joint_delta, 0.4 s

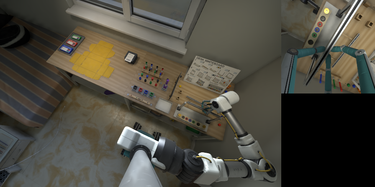R joints 50 70 -59 121 77 -88 49, 470 -348 256, 1 5 -100, 100 -2 1, 14, tips 0 -15 199, 11 7 199, -11 7 200. Torso joints 501. Base. Camera 26 13 1254, 33 16 -93, 42 -91 -1

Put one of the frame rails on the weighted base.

R489498495494488512497486t500513496i495490497m505490497 B500500500
